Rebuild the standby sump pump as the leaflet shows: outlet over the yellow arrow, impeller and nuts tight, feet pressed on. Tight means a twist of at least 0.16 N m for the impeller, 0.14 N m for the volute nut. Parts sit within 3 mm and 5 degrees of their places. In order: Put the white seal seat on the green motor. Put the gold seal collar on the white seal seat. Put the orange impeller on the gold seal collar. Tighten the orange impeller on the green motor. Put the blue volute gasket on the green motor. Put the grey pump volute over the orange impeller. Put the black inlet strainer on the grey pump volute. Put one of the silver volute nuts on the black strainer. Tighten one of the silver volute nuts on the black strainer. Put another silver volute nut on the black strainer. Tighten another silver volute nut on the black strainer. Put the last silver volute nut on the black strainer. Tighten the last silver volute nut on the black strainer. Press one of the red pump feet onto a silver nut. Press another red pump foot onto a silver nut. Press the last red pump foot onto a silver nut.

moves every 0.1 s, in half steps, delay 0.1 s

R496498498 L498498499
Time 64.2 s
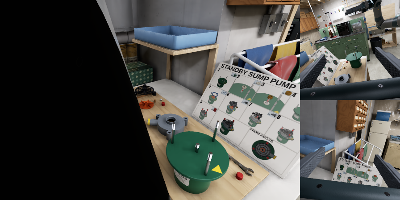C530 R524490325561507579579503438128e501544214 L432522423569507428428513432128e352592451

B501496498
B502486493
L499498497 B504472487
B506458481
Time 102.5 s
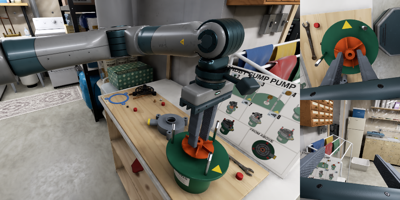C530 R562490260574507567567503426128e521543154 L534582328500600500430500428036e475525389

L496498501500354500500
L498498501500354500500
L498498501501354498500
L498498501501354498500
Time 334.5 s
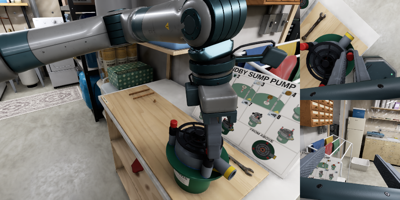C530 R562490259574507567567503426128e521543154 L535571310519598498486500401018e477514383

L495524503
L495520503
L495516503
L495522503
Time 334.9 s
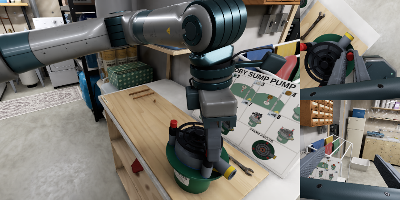C530 R562490259574507567567503426128e521543154 L535573310518598498486500401018e477515383

L495526503
L495530503
L498500501499500502500
hold
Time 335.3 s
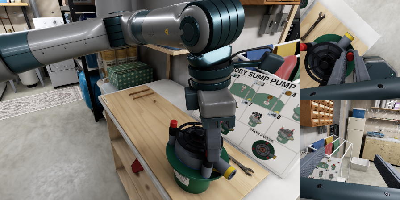C530 R562490259574507567567503426128e521543154 L535573310519598497486500401018e477516383

hold
hold
hold
hold
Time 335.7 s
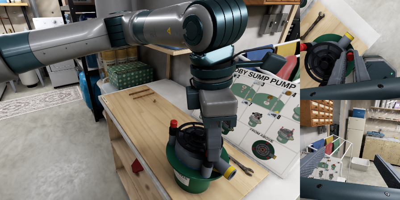C530 R562490259574507567567503426128e521543154 L535573310517598497486500401018e477515383

L493498502
L493496502
L493494502
L493492502
hold
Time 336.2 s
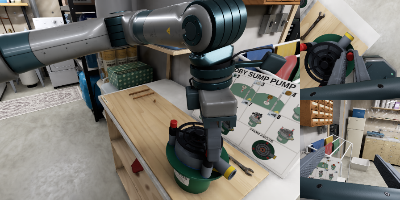C530 R563490259574507567567503426128e521543154 L535573310518598497486500401018e477515383

hold
L496498501
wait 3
L498498501500500500500
hold
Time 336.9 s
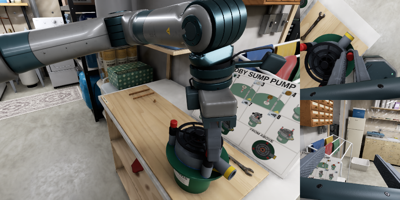C530 R562490259574507567567503426128e521543154 L535573310518598498486500401018e477515383

hold
hold
L496498501498500499514
L496494501
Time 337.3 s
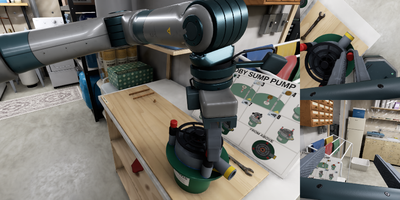C530 R562490259574507567567503426128e521543154 L535573310517598498486501401021e477515382

L495492503
L496490501
L496488501
L494472500
